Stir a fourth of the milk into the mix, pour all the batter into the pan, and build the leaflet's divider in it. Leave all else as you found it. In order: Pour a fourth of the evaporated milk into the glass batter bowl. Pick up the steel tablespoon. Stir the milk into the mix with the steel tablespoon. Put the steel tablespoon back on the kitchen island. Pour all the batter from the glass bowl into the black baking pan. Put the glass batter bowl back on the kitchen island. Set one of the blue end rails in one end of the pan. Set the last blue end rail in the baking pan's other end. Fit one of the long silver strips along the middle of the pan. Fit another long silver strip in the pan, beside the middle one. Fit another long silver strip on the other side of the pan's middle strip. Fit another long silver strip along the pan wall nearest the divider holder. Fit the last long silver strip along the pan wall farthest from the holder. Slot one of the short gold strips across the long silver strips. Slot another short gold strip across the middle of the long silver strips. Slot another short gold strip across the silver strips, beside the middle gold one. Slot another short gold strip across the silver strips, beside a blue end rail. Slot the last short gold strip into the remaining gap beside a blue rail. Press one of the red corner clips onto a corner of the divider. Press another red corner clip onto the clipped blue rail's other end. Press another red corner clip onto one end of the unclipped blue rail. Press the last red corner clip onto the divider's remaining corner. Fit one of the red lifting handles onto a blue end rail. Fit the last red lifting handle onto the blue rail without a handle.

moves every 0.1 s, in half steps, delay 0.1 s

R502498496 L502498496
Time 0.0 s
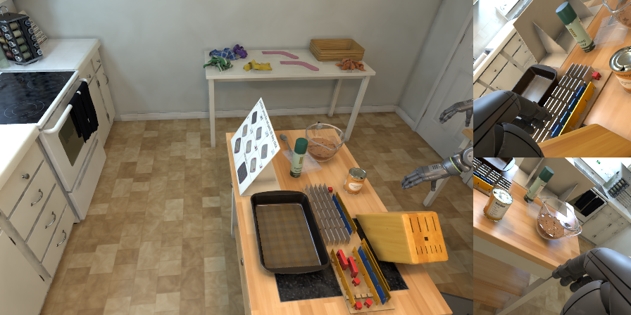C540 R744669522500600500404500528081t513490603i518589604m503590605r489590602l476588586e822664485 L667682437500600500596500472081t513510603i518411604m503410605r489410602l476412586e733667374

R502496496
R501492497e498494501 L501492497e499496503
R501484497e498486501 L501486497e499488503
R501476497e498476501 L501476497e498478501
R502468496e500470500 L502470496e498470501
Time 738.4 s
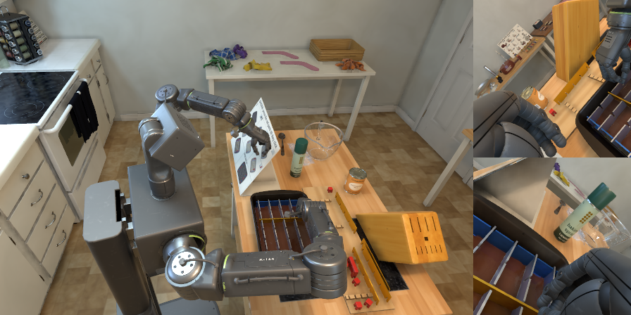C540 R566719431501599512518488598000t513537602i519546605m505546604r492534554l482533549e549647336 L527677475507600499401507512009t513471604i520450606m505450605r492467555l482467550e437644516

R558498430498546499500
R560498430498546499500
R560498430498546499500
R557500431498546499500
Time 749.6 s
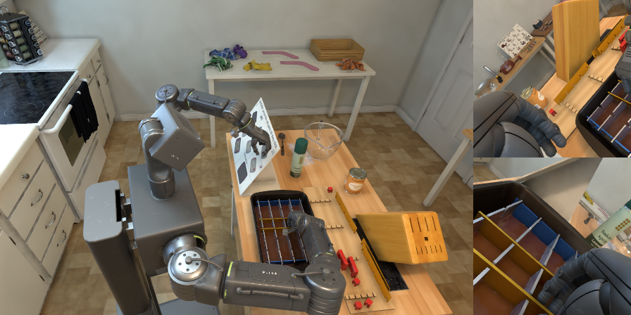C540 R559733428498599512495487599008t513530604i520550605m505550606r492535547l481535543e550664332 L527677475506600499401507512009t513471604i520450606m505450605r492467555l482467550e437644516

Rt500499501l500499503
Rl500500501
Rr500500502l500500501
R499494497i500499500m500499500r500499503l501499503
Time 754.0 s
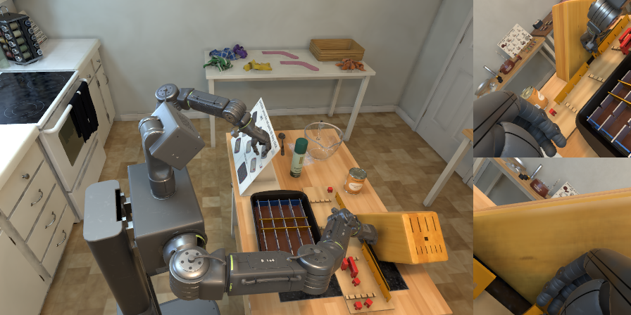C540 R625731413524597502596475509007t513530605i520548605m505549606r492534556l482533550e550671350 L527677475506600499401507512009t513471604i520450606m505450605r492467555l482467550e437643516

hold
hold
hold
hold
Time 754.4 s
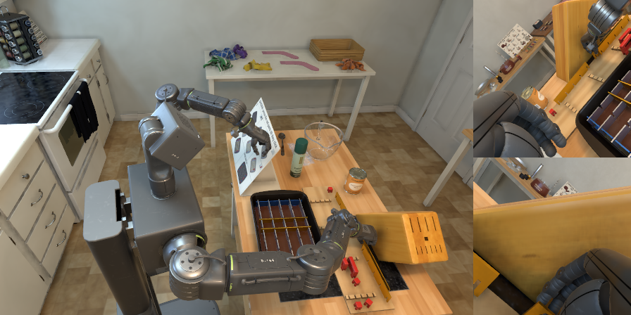C540 R625732413524597502596475509007t513530605i520548605m505549606r492534556l482533550e550671350 L527677475507600499401507512009t513471604i520450606m505450605r492467555l482467550e437643516

R498500495
hold
hold
hold
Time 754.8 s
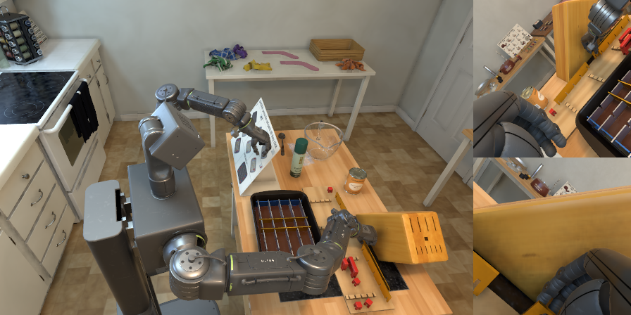C540 R625732413524597502596475509007t513530605i520548605m505549606r492534556l482533550e550671350 L527677475506600499401507512009t513471604i520450606m505450605r492467555l482467550e437643516

Rt500503500i500497500m500497500
Rt500506500i500494500m500495500
Rm500494500
Rt500505500m500497500
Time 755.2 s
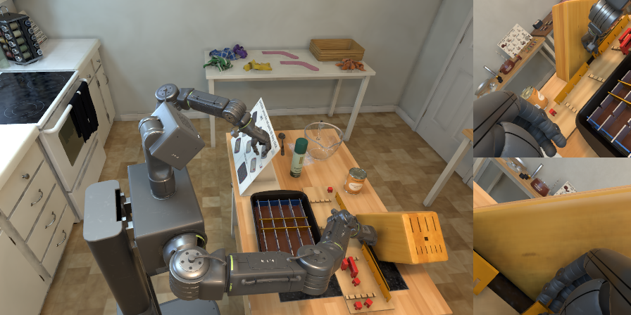C540 R625732412524597502596475509003t513531605i520546606m505547606r492534556l482533550e550671350 L527677475506600499401507512009t513471604i520450606m505450605r492467555l482467550e437643516

Rt502517493i497492496m500493495r500500499l500500499
Rt504531482i495485492m499486490r500500497l500500498
Rt507540471i494480488m498481486l501500498
Rt506538473m498482488l501501498
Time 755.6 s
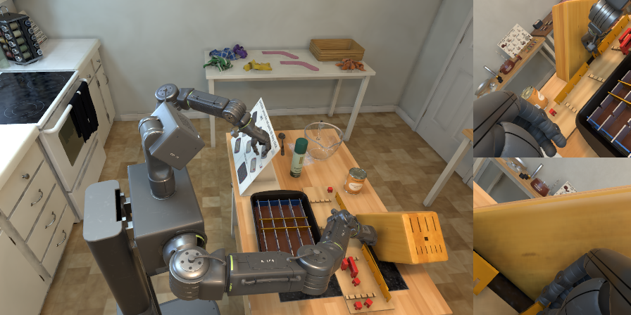C540 R625732412524597502596475509000t513534605i521544605m505544605r492534555l482533549e550671350 L527677475507600499401507512009t513471604i520450606m505450605r492467555l482467550e437643516

Rt507539473m498481487r500500498l501501498
Ri494480489m498480487r500500498
Rr500500498l500500498
hold
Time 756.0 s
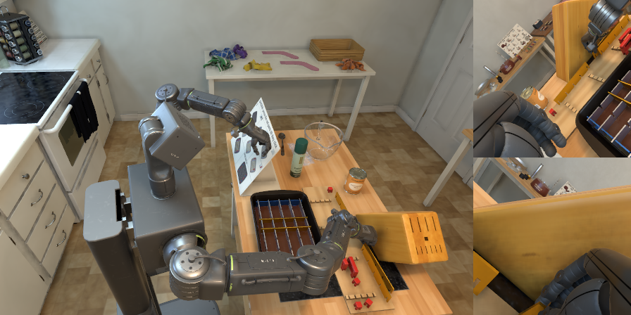C540 R625732412524597502596475509000t512535604i520543605m505545605r492534552l483534546e550671350 L527677475506600499401507512009t513471604i520450606m505450605r492467555l482467550e437643516

Rr500500498l500500498
R496490498
R496478498
R497458497r500501498l500501499
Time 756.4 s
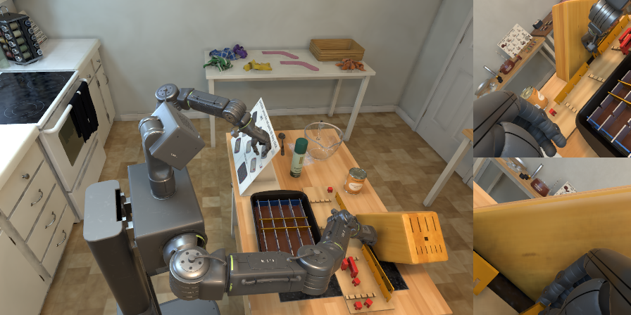C540 R625732412524597502596475509000t512535604i519543605m505545605r492534550l482534544e550671350 L528677475506600499401507512009t513471604i520450606m505450605r492467555l482467550e437643516

R499440497
R490428498e506460487
R477426496e506450481
R474440495r499501499l500501499e504458477
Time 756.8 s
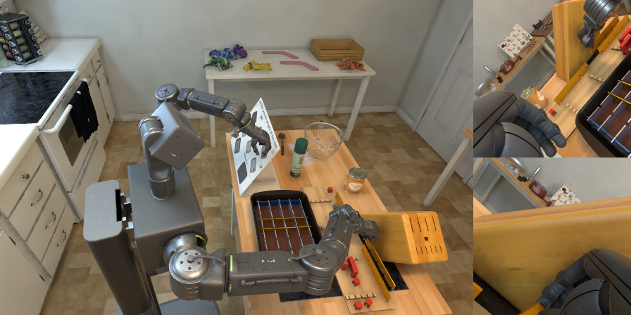C540 R625723413525597502596475509000t512535604i519544605m505545605r492535548l482535543e551667347 L527677475506600499401507512009t513471604i520450606m505450605r492467555l482467550e437643516

R480462495499500502500e502478490
hold
hold
hold
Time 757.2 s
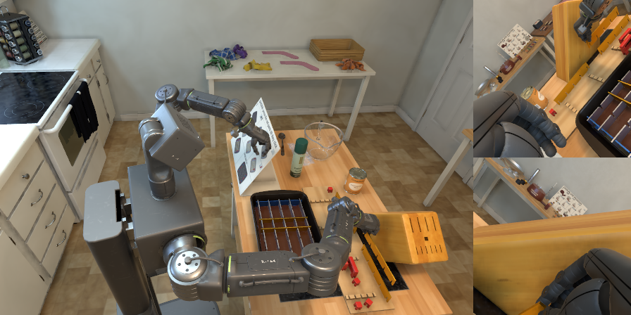C540 R622716412524597502597476509000t512535604i519544605m505544605r491536547l482536543e551661344 L527677475507600499401507512009t513471604i520450606m505450605r492467555l482467550e437644516

R465500500497486501500
R432498500497470501500
R409496498497458501500
R401496497497454503500e494484430
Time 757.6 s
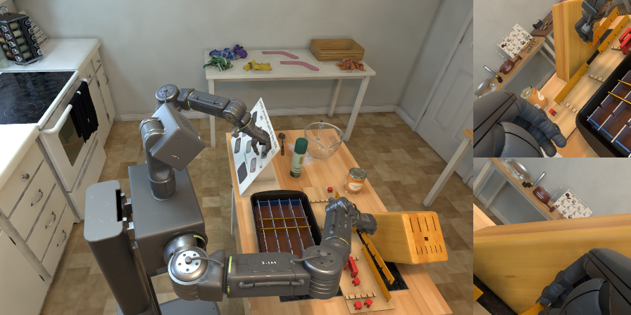C540 R617716413524597503596476516000t512535604i519544605m505544605r491536547l482536543e551661341 L528677475506600499401507512009t513471604i520450606m505450605r492467555l482467550e437644516

R400498499495452502500e493480442
R401500501494452504500
R401500501494452504500
R401498501496452505500
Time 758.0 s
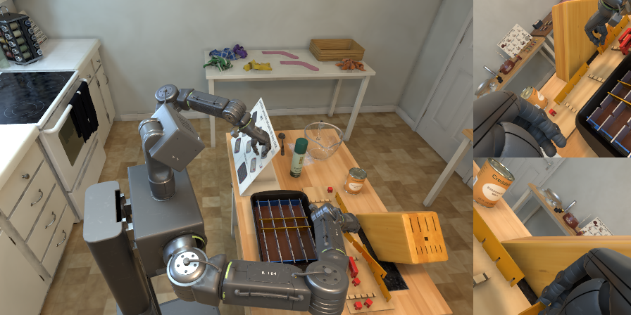C540 R600716413522597506588477542000t512535604i519544605m505544605r491536547l482536543e550658329 L527677475506600499401507512009t513471604i520450606m505450605r492467555l482467550e437644516

R399498501497452503500
R399498501497452503500e491484467
R399498501495454502500
R401498501494454504500
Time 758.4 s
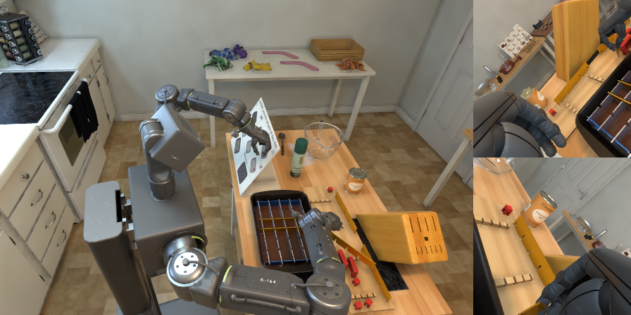C540 R584716414519598510573480566000t512535604i519544605m505544605r491536547l482536543e548656322 L527677475506600499401507512009t513471604i520450606m505450605r492467555l482467550e437644516

R401498501494452504500
R401500501495452502500
R401500501497452503500
R400498503497452503500e496478494
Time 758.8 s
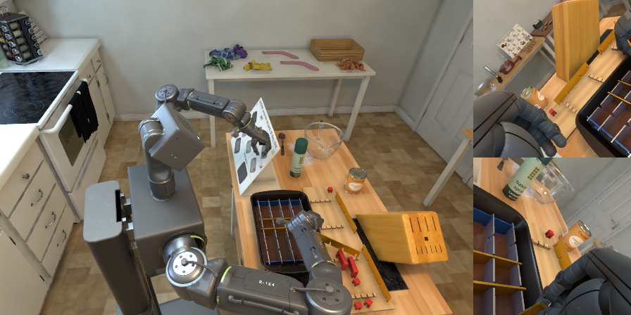C540 R567716414515598511552483584000t512535604i519544605m505544605r491536547l482536543e547654317 L527677475506600499401507512009t513471604i520450606m505450605r492467555l482467550e437644516

R401498501495452502500e497472501
R401498501494452504500e499470508
R400498503494454504500e500472515
R403502502495454502500e502474516
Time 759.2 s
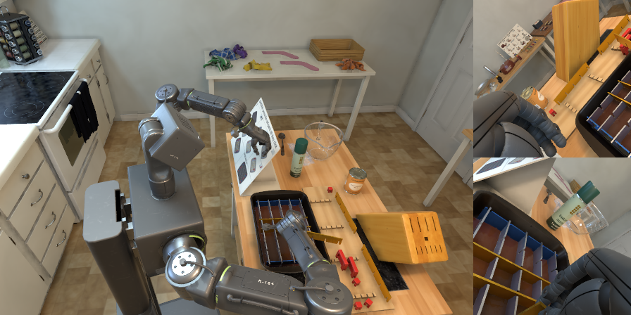C540 R550716415511599512527486595000t512535604i519544605m505544605r491536547l482536543e546650317 L527677475506600499401507512009t513471604i520450606m505450605r492467555l482467550e437643516

R416518502497460503500e505492524
R432534500497468501500e508508521
R458532501499480502500e508514517
R478518499
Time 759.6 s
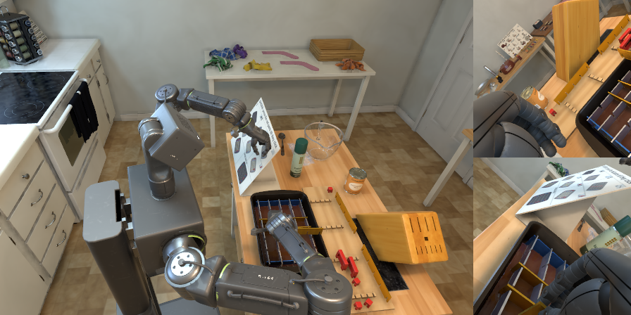C540 R535718416507599511504489599000t512535604i519544605m505545605r491536547l482536543e547648320 L527677475507600499401507512009t513471604i520450606m505450605r492467555l482467550e437643516

hold
hold
hold
R495508496
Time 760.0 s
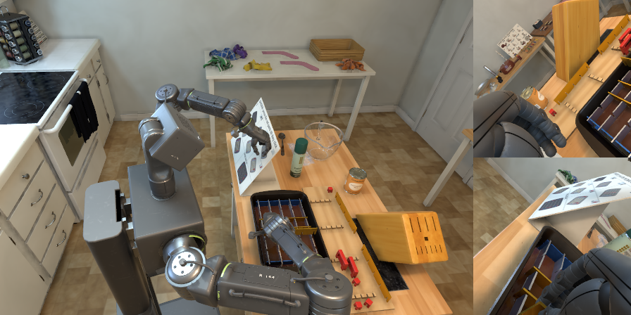C540 R533721416506599511500489599000t512535604i519544605m505545605r491536547l482536543e547650321 L528677475506600499401507512009t513471604i520450606m505450605r492467555l482467550e437643516

R495518496498498499500
R496526494
R497530497
R497530497501500503500
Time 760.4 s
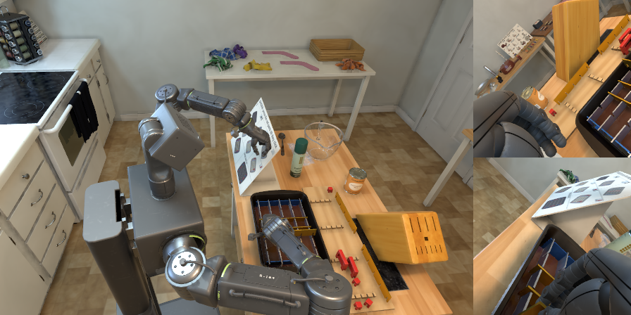C540 R532723415506599511499489599000t512535604i519544605m505545605r491536547l482536543e548652321 L527677475506600499401507512009t513471604i520450606m505450605r492467555l482467550e437643516

R499528497501500507500
R499524497500500509500
R499520497500500511500
hold
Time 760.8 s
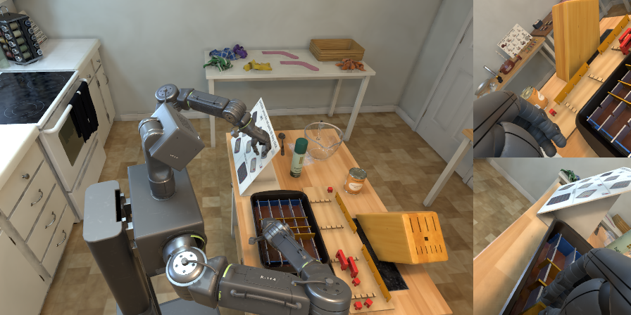C540 R532728415502599511499489599000t512535604i519544605m505545605r491536547l482536543e548655321 L527677475506600499401507512009t513471604i520450606m505450605r492467555l482467550e437643516

hold
R498500499
hold
hold
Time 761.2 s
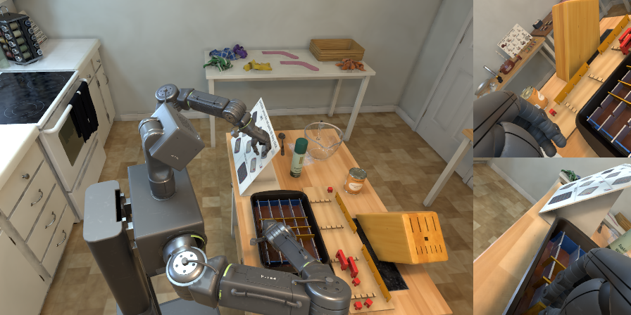C540 R532730415499599511500489599000t512535604i519544605m505544605r491536547l482536543e548655322 L527677475506600499401507512009t513471604i520450606m505450605r492467555l482467550e437643516

hold
hold
hold
R498500499
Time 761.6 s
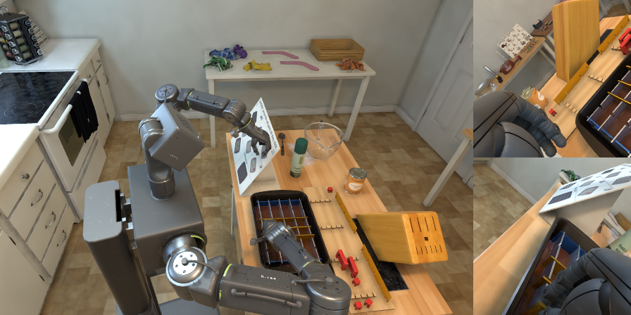C540 R532730415499599510500490599000t512535604i519544605m505544605r491536547l482536543e548656322 L527677475506600499401507512009t513471604i520450606m505450605r492467555l482467550e437643516

hold
hold
hold
hold
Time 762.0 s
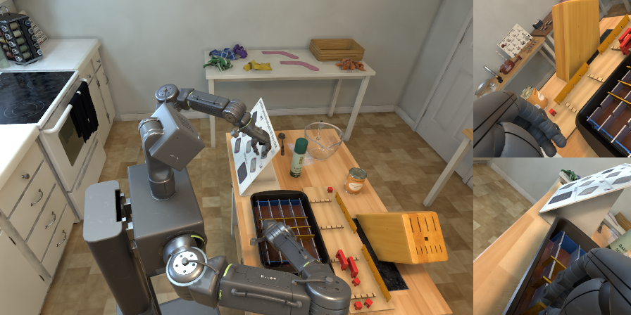C540 R532730415499599510500490599000t512535604i519544605m505544605r491536547l482536543e548656322 L527677475506600499401507512009t513471604i520450606m505450605r492467555l482467550e437643516

hold
Rt505524488i498489495m499488493
Rt500502499i500499499m500499499
Rt500499500i500501500m500501500
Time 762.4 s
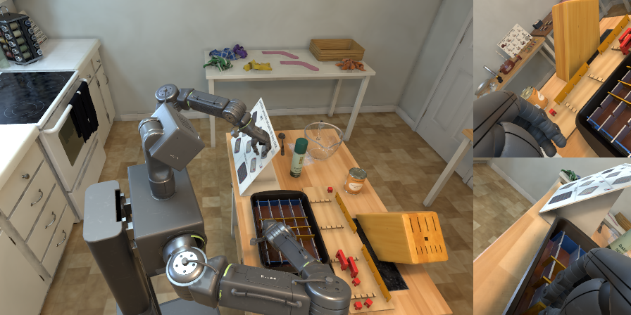C540 R532730415499599510500490599000t512535604i520544605m505545605r491536547l482536543e548656322 L528677475506600499401507512009t513471604i520450606m505450605r492467555l482467550e437643516

Rt499499500i499501500m500501500
Rt500499500i500502500m500502500
Rt500498500i500503500m500502500
Ri499503500m499503500
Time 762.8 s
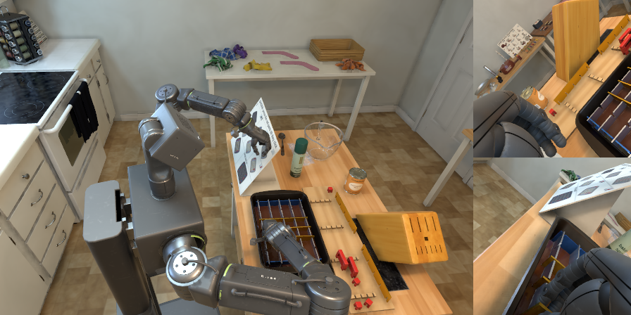C540 R532730415499599510500490599002t511532604i520546605m506547605r491536547l482536543e548656322 L527677475506600499401507512009t513471604i520450606m505450605r492467555l482467550e437643516

Rt501498499m499501500
Rr500500501l500499501
Rt501499500l500499502
hold
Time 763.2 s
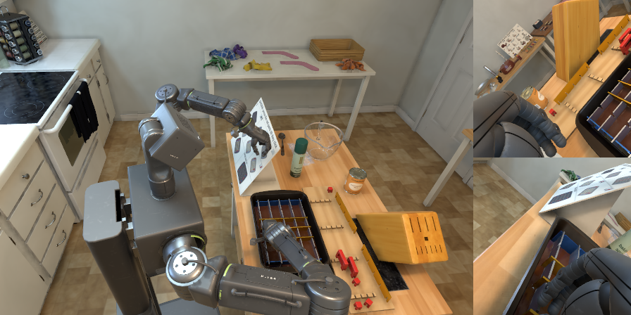C540 R532730415499599510499490599006t512530604i519549605m505549605r491536547l482535543e548656322 L527677475506600499401507512009t513471604i520450606m505450605r492467555l482467550e437643516

Rr500500501
Rm501500500r500500501
hold
Rr500499501
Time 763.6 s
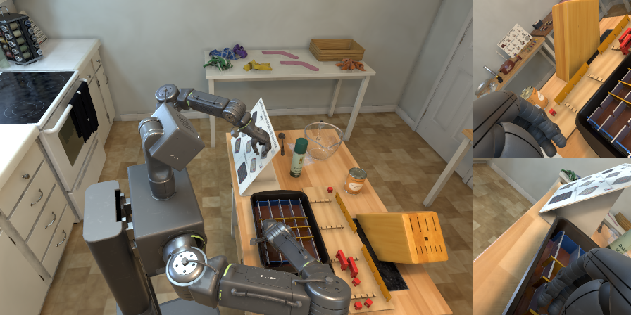C540 R532730415499599510500490599006t512530604i519549605m505548605r491536549l481535544e548656322 L527677475506600499401507512009t513471604i520450606m505450605r492467555l482467550e437643516

hold
R496498498
R496482498
R499462497500502500500
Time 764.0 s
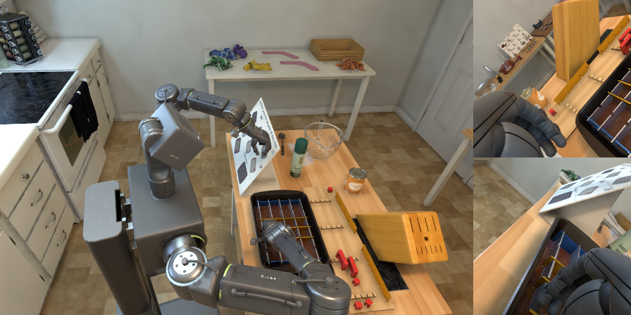C540 R532730415499599510500490599006t512530604i519549605m505548605r491535550l481535545e548656322 L527677475506600499401507512009t513471604i520450606m505450605r492467555l482467550e437643516

R518442490500510500500r500500501l500500501
R539436482500520500500r500500503l500500502
R565450472500530500500i501500500l501499504e481460463
R582472464500538500500r500500503e482484461
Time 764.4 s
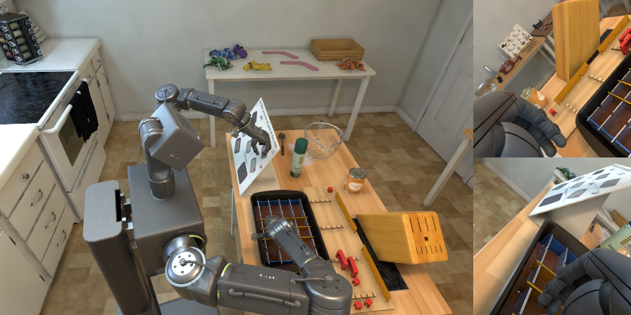C540 R535722414500599510505490599007t512529604i519549605m506548605r491534551l481534545e547649320 L527677475507600499401507512009t513471604i520450606m505450605r492467555l482467550e437643516

R592490460500542500500e485502456
R596498458501544498500r500500502l500500501e487512461
R596500458501544498500l500500501
R598500458499546497500
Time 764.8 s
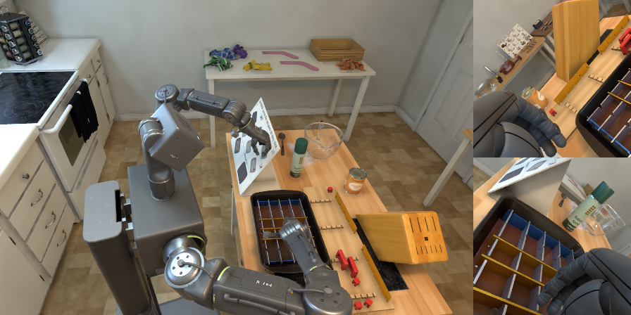C540 R550719408502599511528489596007t512529604i520549605m506548605r491534554l482534549e544648312 L528677475507600499401507512009t513471604i520450606m505450605r492467555l482467550e437643516

R597500460499546497500r500499501
R595500459499546497500
R595498459501546498500l500499501
R595498459501546498500
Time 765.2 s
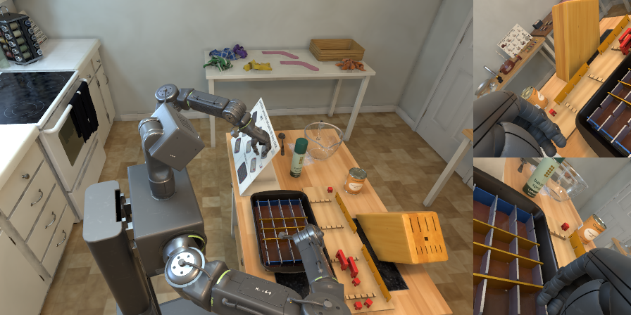C540 R567719401505599509552489585007t512529604i520549605m506548605r491534555l482533549e542650308 L527677475507600499401507512009t513471604i520450606m505450605r492467555l482467550e437643516

R597500460501544498500e503508503
R597500460499544497500e506502511
R597500460499546497500
R597498460499546497500
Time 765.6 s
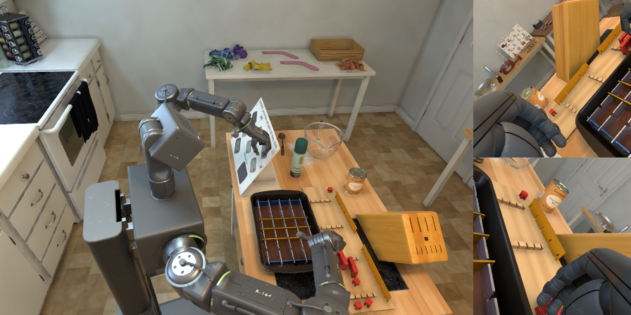C540 R584719395507599508573489568007t512529604i520549605m506548605r491533555l482533550e542652307 L528677475507600499401507512009t513471604i520450606m505450605r492467555l482467550e437643516

R596498462501546498500
R596498462501546498500
R596498462499546497500
R596498462499544497500e518504543
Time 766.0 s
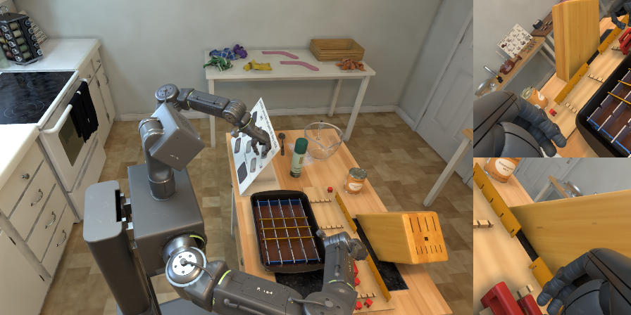C540 R601719388509599506588489545007t512529604i520549605m506548605r491533555l482532550e544653310 L528677475507600499401507512009t513471604i520450606m505450605r492467555l482467550e437643516

R596504462499544497500
R593508463499544497500
R575532470499536497500
R552552477499526497500
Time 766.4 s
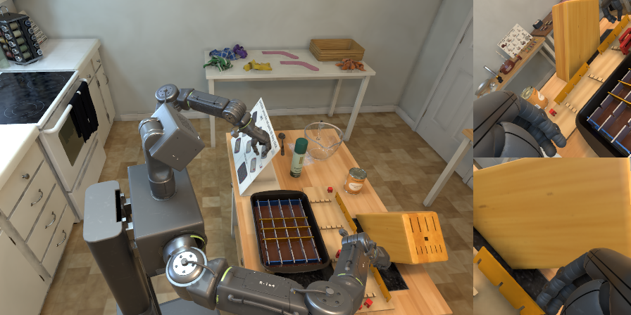C540 R618720381511599503597489521007t512529604i520549605m506548605r491533555l482532550e547655317 L528677475507600499401507512009t513471604i520450606m505450605r492467555l482467550e437643516

R527550488499514497500
hold
hold
hold
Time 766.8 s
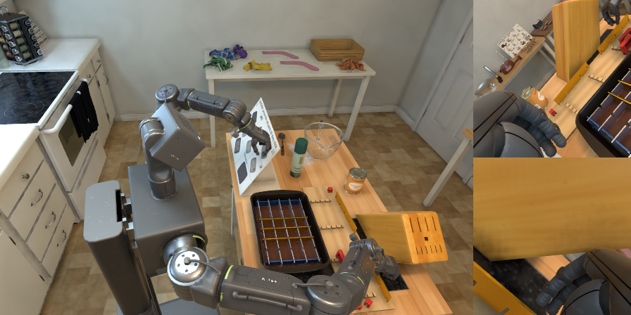C540 R626727378511599501599489509007t512529604i520549605m506548605r491533555l482532550e549660323 L528677475506600499401507512009t513471604i520450606m505450605r492467555l482467550e437643516

R498500499
R498500499
R500506500
R501516503
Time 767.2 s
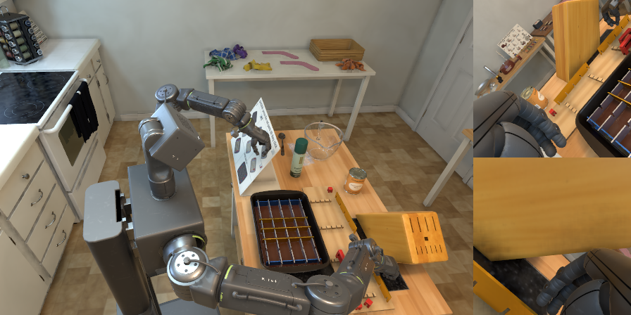C540 R626727378512599501599488509007t512529604i520549605m506548605r491533555l482532550e549660323 L527677475507600499401507512009t513471604i520450606m505450605r492467555l482467550e437643516

R501522503
R501524503
R500518500
R498510499
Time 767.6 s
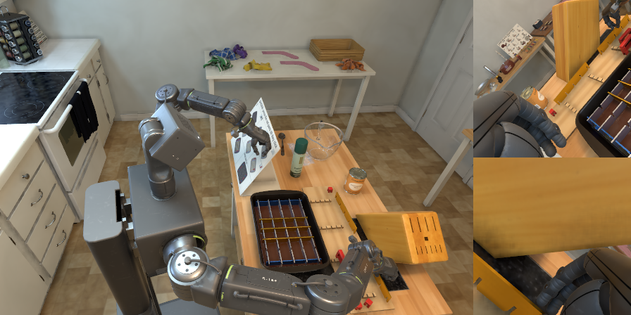C540 R626731379512599501599488509007t512529604i520549605m506548605r491533555l482532550e549662324 L528677475506600499401507512009t513471604i520450606m505450605r492467555l482467550e437643516

hold
hold
hold
hold
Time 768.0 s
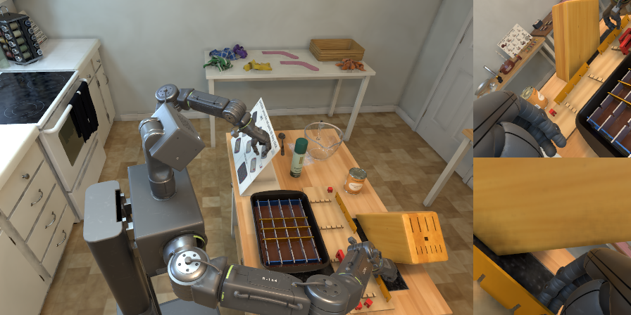C540 R626732379512599501599488509007t512529604i520549605m506548605r491533555l482532550e549663325 L527677475506600499401507512009t513471604i520450606m505450605r492467555l482467550e437643516

R498498499
hold
R498496499
hold
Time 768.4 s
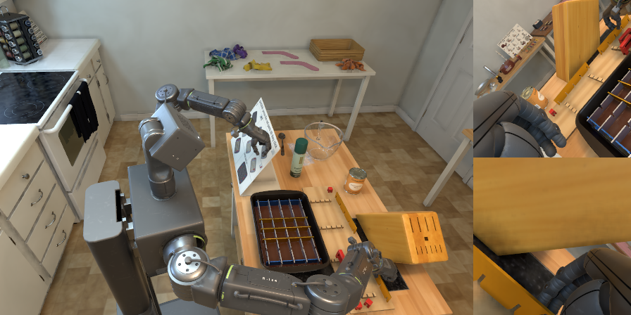C540 R626732379512599501599488509007t512529604i520549605m506548605r491533555l482532550e549663325 L528677475506600499401507512009t513471604i520450606m505450605r492467555l482467550e437643516

hold
hold
Rt500502500i500497500m500498500
Rt500504500i500495500m500495500
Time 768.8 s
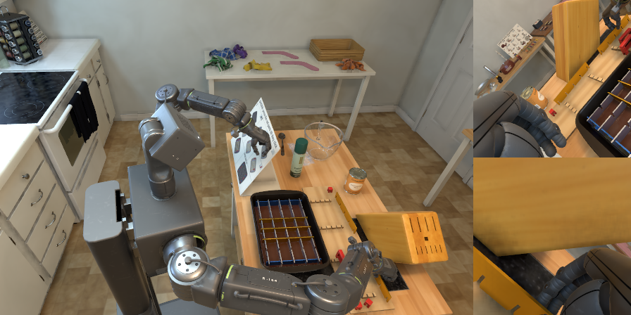C540 R626732379512599501599488509007t512529604i520549605m506548605r491533555l482532550e549663325 L527677475506600499401507512009t513471604i520450606m505450605r492467555l482467550e437643516

Rt500504500i500494500
Rt500504500i500495500m500495500
Rt501506498i499496498m499497498
Rt503522490i497490495m499490494r500501498l501501498
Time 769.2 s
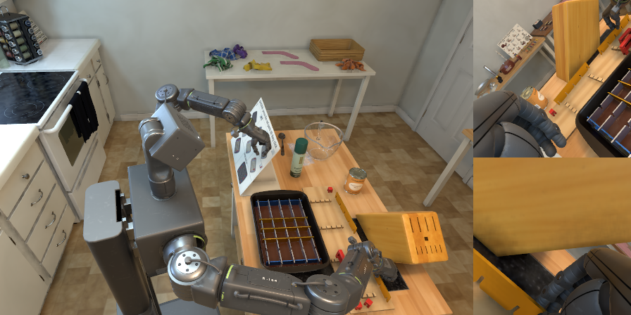C540 R626732379512599501599488509001t512531605i521544606m506545606r491533555l482532550e549663325 L527677475506600499401507512009t513471604i520450606m505450605r492467555l482467550e437643516

R498500499t506535478i495483490m498484489r500500497
Rt507538474i494481489m498482488
Rt506537474i494480489m497481487r500500498l500500498
Rt506536475r500500498l500500498
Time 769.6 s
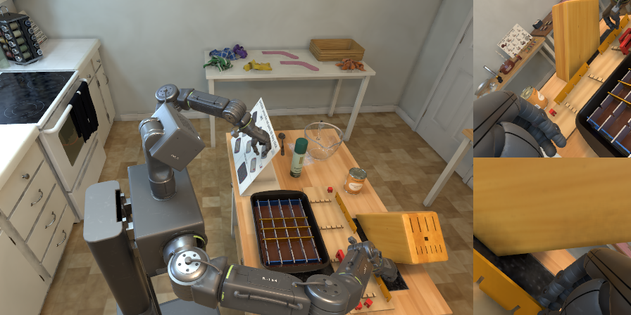C540 R626732379512599501599488509000t512535604i520544605m506544605r492534553l482533548e549663325 L528677475506600499401507512009t513471604i520450606m505450605r492467555l482467550e437643516

Rr500500498
Rm498480487r500500498l500500498
hold
Ri494479488r500500498l500501498
